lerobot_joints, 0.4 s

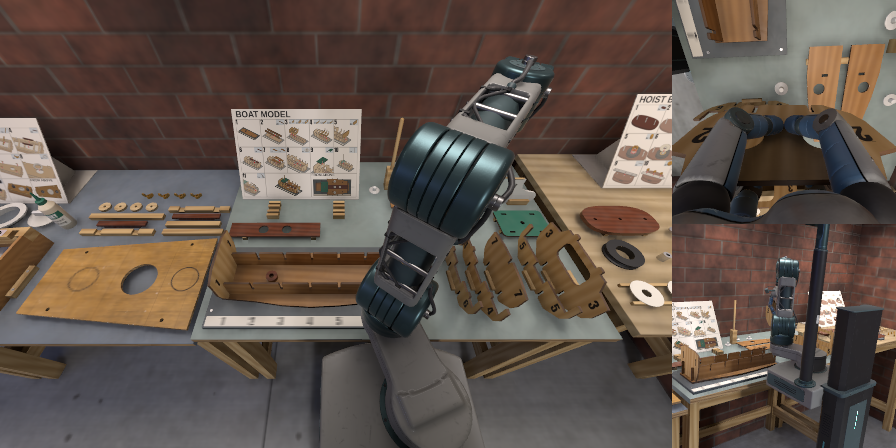R joints -19 57 -5 104 -4 81 12, 460 -128 209, 2 0 -100, 68 -73 1, 8, tips 0 -14 156, 14 0 157, 0 13 157, -13 0 156. Torso joints 580. Base. Head 0 52. Camera 16 163 665, 62 0 -78, 0 -100 0
{"j1.pos": -19.1, "j2.pos": 57.4, "j3.pos": -5.4, "j4.pos": 103.6, "j5.pos": -3.6, "j6.pos": 81.0, "j7.pos": 12.4, "grip.pos": 5, "thumb_x.pos": 0.0, "thumb_y.pos": -14.4, "thumb_z.pos": 156.0, "index_x.pos": 14.2, "index_y.pos": 0.0, "index_z.pos": 157.1, "middle_x.pos": 0.0, "middle_y.pos": 12.7, "middle_z.pos": 157.2, "ring_x.pos": -12.9, "ring_y.pos": 0.0, "ring_z.pos": 156.4, "t1.pos": 579.5, "forward.pos": 0.0, "left.pos": 0.0, "turn_left.pos": 0.0, "pan.pos": 0.0, "tilt.pos": 51.5}

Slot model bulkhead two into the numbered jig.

{"j1.pos": -30.0, "j2.pos": 54.6, "j3.pos": -9.5, "j4.pos": 109.0, "j5.pos": -3.5, "j6.pos": 80.4, "j7.pos": 26.1, "grip.pos": 0, "thumb_x.pos": 0.0, "thumb_y.pos": -3.0, "thumb_z.pos": 149.7, "index_x.pos": -6.1, "index_y.pos": 0.0, "index_z.pos": 145.1, "middle_x.pos": 0.0, "middle_y.pos": -7.7, "middle_z.pos": 144.5, "ring_x.pos": 5.3, "ring_y.pos": 0.0, "ring_z.pos": 145.0, "t1.pos": 579.6, "forward.pos": 0.0, "left.pos": 0.0, "turn_left.pos": 0.0, "pan.pos": 0.0, "tilt.pos": 51.5}
